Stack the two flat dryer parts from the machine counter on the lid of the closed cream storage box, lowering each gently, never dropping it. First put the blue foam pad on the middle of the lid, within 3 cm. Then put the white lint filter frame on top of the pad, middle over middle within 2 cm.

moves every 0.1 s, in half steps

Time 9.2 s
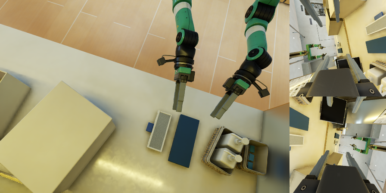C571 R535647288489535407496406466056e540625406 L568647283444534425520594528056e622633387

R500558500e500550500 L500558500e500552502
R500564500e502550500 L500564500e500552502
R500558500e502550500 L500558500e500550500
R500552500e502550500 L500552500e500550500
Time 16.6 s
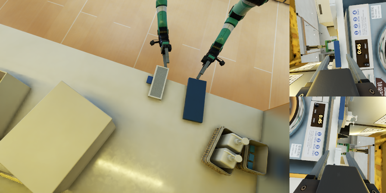C571 R546735382507499400501400501056e535704496 L596735366446500416500600499056e654702463

hold
hold
R500500485500500500496 L490500484500500500496
R501500471 L481500468500498500500
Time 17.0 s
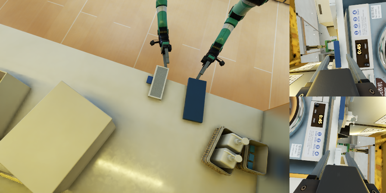C571 R546735382507500400501400500052e535704496 L595735365446500416500600500056e654703463

R501500454500500500496 L473498451
R500498451 L470500446
R499498457500500500496 L471500452
R499498465 L477500458
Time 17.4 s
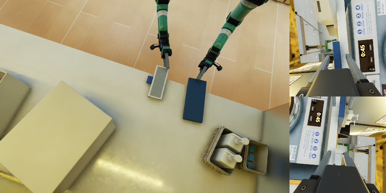C571 R546735373507499400501400501044e537707490 L590735356447500415500600499052e651707456

R500500477500502500496 L485500473502498500496
R501500487 L493500487500498500496
R501502496502500500496 L497500497500500500496
L500500500500500500496
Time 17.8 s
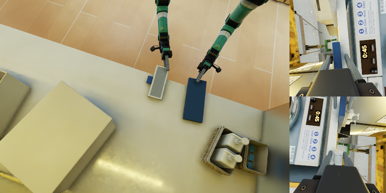C571 R546735371507500400501400500036e537708487 L588734353447500415500600499044e649708453

R500500500500500500496 L500500500500500500496
L500500500500500500496
R500500500500500500496 L500502500500500500496
L500502500500500500496
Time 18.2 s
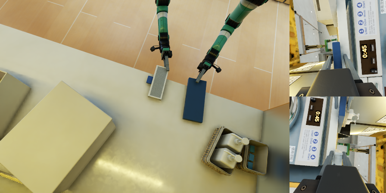C571 R546735371507500400501400500028e537708487 L588734353447500415500600499037e649708453

R500500500500500500496 L500500500500500500496
L500500500500500500496
R500502500500500500496 L500500500500500500496
L500500500500500500496
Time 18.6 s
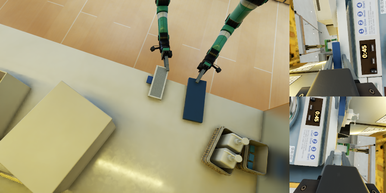C571 R546734371507499400501400501024e537708487 L588735353448500415500600500029e649708452

R500502500502500500496 L500500500500500500496
L500500500500500500496
L500500500500500500496
L500500500500500500496
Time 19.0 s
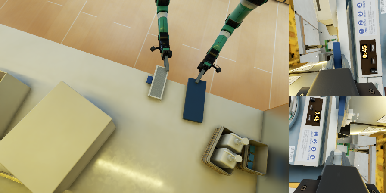C571 R546734371507500400501400500024e537708487 L588734353448499415500600499022e649708452

R500500500 L500498500500500500496
R498482500 L500482500
R494458500500502500500 L498462499500500500496
R483424496498506500500 L493436496500502500500
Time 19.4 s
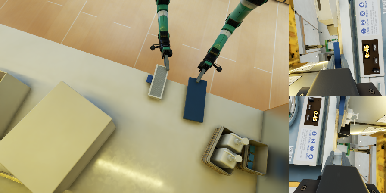C571 R545732371506501400500400499024e537708489 L588732353448500415500600500018e650708453

R471406493498510500500 L488422493500502500496
R471414491498510500500 L487428491
R478436493 L490446492500502500496
R482454494496506501500 L492460494
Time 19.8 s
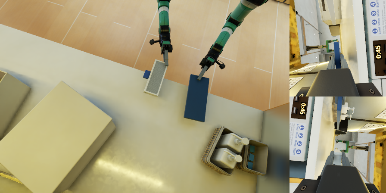C571 R541717370502501400501400499024e539706492 L586720351447500415500600500016e651707455

R484460496 L492462494498500500496
R482460494498506500500 L492464494
R480458495500508500500 L492462494498502500506
R465440484500512500500 L484444486
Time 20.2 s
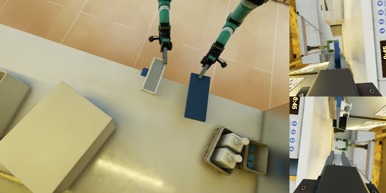C571 R538710369498500400500400500024e540706492 L585713350446500416500600500015e651707454

R449418472498518500500 L475420475500502500506
R434406451498520500500 L467404461500502500500
R426410436498520500500 L462402450
R421418427498518500500 L458408441
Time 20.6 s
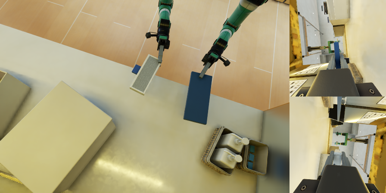C571 R526693359486500401500400500024e542710481 L579695343445500416500600500014e646711446

R420422423498518500500 L454414435498500500506
R419424424498518500500 L452418432
R420426423498518500500 L451422430
R415430425499516502500 L450426426
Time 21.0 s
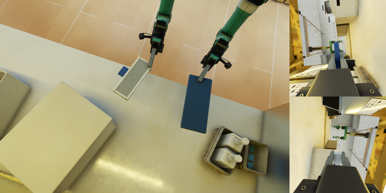C571 R511680345475499403500400501024e539714458 L570681330445500416500600499014e634714427

R409434428500516502500 L446430425500502500500
R400442433500518500500 L441438422
R393450439500518500500 L436446421500502500500
R391458443498518500500 L435456424500502500500
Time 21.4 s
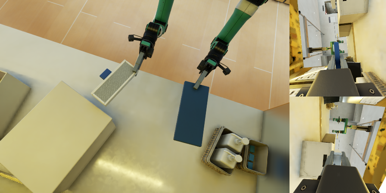C571 R493669333466500406500400500024e532710436 L560670316444500417500600499014e621710408

R392462447499518502500 L438462427
R410470457500514500500 L448470441500502500500
R434478467500510500500 L464480456
R464490482500506500500 L479490476
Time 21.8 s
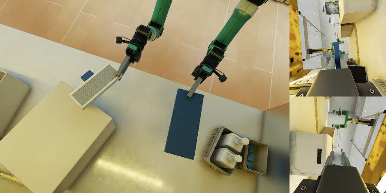C571 R478664325458500409500400500024e524704424 L551664306444500417501600500014e613703396

R486498493
R498500499
hold
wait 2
B501496500
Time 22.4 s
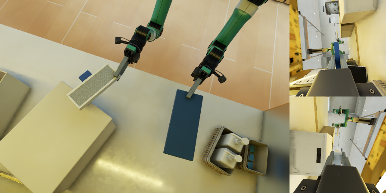C571 R477664325457500410500400500024e523703423 L550664305444500417500600499014e612703395

B502486500
B504474500
B506462500
B508452501
